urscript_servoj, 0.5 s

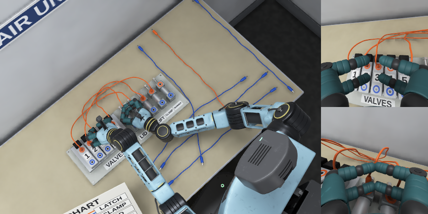R joints 32 6 -58 62 122 46 -2, 662 -42 90, 99 -1 -16, 1 -99 17, 0, tips 19 -5 109, 19 7 110, -19 6 106, -19 -6 106. L joints 32 -8 -17 79 164 68 -84, 675 110 152, 72 6 -69, -13 -97 -22, 13, tips 19 15 109, 19 -15 109, -19 -15 109, -19 15 109. Torso joints 810. Base. Camera 154 288 1703, 22 -24 -94, -82 -57 -4
servoj([0.5597, 0.0974, -1.0146, 1.0856, 2.1253, 0.8016, -0.0386]) # right
rq_move(255) # right
set_thumb([0.019, -0.005, 0.109]) # right
set_index([0.019, 0.007, 0.110]) # right
set_middle([-0.019, 0.006, 0.106]) # right
set_ring([-0.019, -0.006, 0.106]) # right
servoj([0.5502, -0.1343, -0.2891, 1.3722, 2.8633, 1.1826, -1.4622]) # left
rq_move(225) # left
set_thumb([0.019, 0.015, 0.109]) # left
set_index([0.019, -0.015, 0.109]) # left
set_middle([-0.019, -0.015, 0.109]) # left
set_ring([-0.019, 0.015, 0.109]) # left
set_torso([0.810])
set_base([0.000, 0.000, 0.0000])

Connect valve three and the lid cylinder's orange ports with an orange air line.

servoj([0.5415, 0.0812, -1.0050, 1.0956, 2.1106, 0.8406, -0.0125]) # right
rq_move(222) # right
set_thumb([0.019, -0.015, 0.109]) # right
set_index([0.019, 0.015, 0.109]) # right
set_middle([-0.019, 0.015, 0.109]) # right
set_ring([-0.019, -0.015, 0.109]) # right
servoj([0.5491, -0.1340, -0.2891, 1.3747, 2.8634, 1.1835, -1.4626]) # left
set_thumb([0.019, 0.015, 0.110]) # left
set_middle([-0.019, -0.016, 0.110]) # left
set_ring([-0.019, 0.015, 0.110]) # left
set_base([0.000, 0.000, 0.0002])
